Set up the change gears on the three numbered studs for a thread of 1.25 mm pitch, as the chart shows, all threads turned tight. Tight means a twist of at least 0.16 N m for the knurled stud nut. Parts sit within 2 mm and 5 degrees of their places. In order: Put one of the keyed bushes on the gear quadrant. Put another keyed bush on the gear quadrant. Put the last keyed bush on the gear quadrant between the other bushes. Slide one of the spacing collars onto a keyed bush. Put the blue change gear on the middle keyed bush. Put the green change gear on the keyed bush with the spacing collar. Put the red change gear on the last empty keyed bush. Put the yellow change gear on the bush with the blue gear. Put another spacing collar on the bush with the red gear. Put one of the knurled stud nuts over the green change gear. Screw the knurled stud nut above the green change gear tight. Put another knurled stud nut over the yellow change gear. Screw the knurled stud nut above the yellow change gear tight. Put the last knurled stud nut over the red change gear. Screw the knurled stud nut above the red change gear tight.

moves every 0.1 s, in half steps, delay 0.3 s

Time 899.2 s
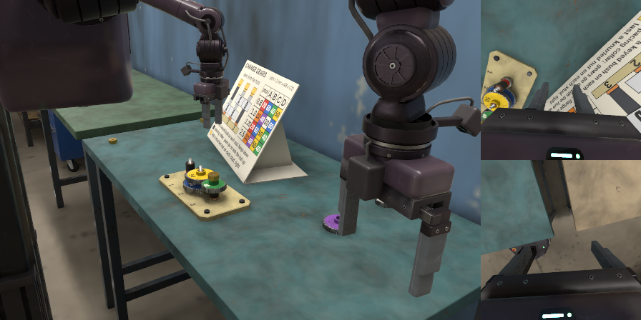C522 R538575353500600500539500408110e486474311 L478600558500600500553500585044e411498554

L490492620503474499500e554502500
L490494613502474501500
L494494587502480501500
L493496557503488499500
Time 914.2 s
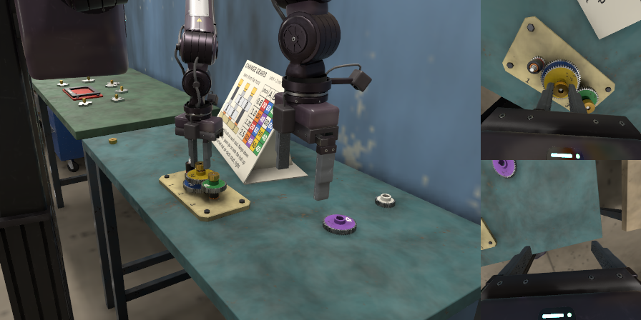C522 R523575404500600500538500408110e469473363 L473611503500600500586500449027e470489555

L497498498499498502510
L497498498499498502509
hold
hold
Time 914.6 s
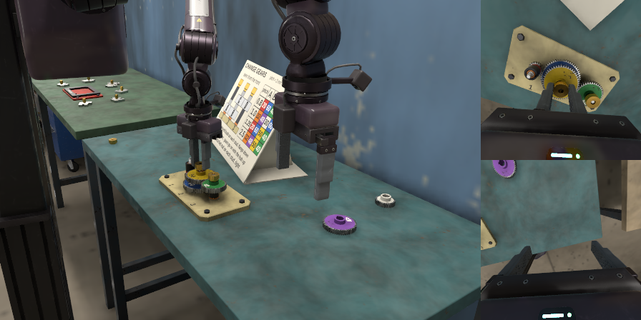C522 R523575404500600500538500408110e469473363 L473611503500600500579500438027e470488554

hold
L497500501
L499500502498496499500
L498500503499462497500
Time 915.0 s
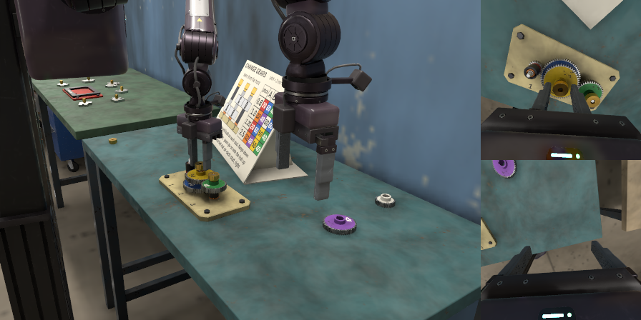C522 R523575404500600500538500408110e469473363 L473611502500600500579500438036e470488555

L496498502500416500500
L497498501500392500500
L497500501500388500500
L497500501500386500500
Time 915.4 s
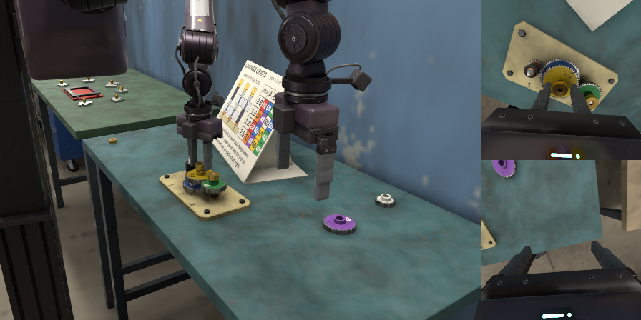C522 R523575404500600500538500408110e470473363 L473611502500600500586499449036e469490556

L497498501500386500500
L496498500500388500500
L497500501501388498500
L497500501501388498500
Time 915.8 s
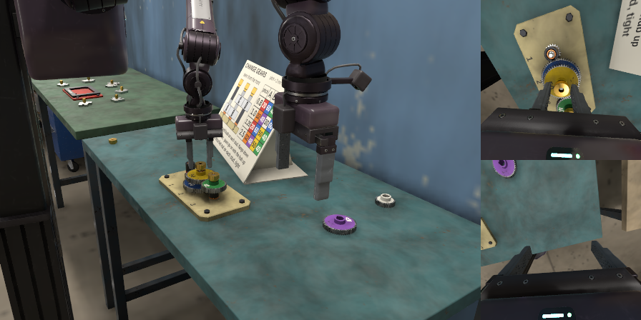C522 R523575404500600500538500408110e470473363 L473611502500600500595500531036e468498562

L497498501500388500500
L497498501500386500500e490528513
L497500501500388500500
L497500501500388500500
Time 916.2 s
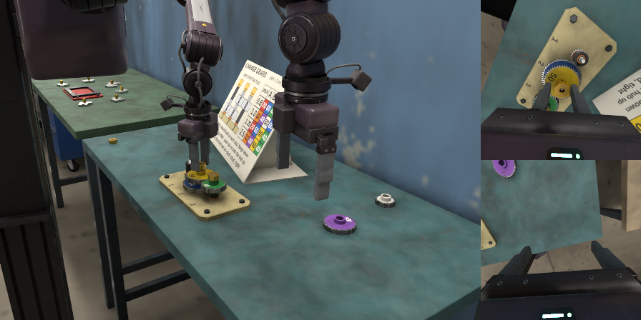C522 R523575404500600500538500408110e469473363 L473611502500600500537500593036e465507567

L497500501500386500500e496512502
L497500501501388498500e501502498
L497498501501388498500e503498495
L497498501500386500500e501500498
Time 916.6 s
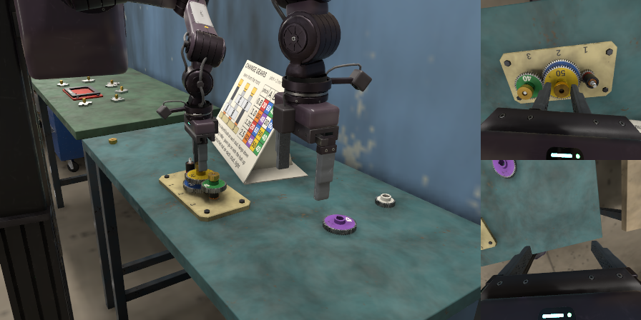C522 R523575404500600500538500408110e470473363 L473611502499600500453500588036e462514569

L497498501500388500500e503494499
L497500501500388500500e500502500
L497500501500386500500e499504502
L497500501500386500500e500502500
